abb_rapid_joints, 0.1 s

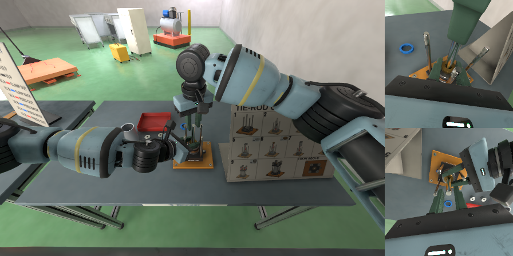R joints 117 10 -79 81 89 -101 43, 520 -1 189, 1 0 -100, -47 88 0, 24. L joints 111 35 -109 120 8 -40 -97, 518 -1 98, 62 -63 -47, -71 -70 0, 31. Torso joints 414. Base. Head 0 45. Camera 191 1 503, 71 0 -71, 0 -100 0
T_ROB_R: MoveAbsJ [116.9,9.6,-79.2,80.9,89.0,-100.7,43.0], vmax, fine, tool0;
T_ROB_R: g_MoveTo 24.1;
T_ROB_L: MoveAbsJ [111.0,35.1,-109.3,119.8,8.5,-40.4,-96.8], vmax, fine, tool0;
T_ROB_L: g_MoveTo 30.9;
Set_torso [414.3];
Set_base [0.0,0.0,0.0];
Set_head [0.3,45.0];

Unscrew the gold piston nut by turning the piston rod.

T_ROB_R: MoveAbsJ [117.4,9.7,-79.8,80.9,89.7,-100.2,14.5], vmax, fine, tool0;
T_ROB_L: MoveAbsJ [111.3,35.1,-109.4,119.9,8.8,-40.4,-96.9], vmax, fine, tool0;
T_ROB_L: g_MoveTo 23.0;
Set_torso [413.3];
Set_base [0.1,-0.1,0.0];
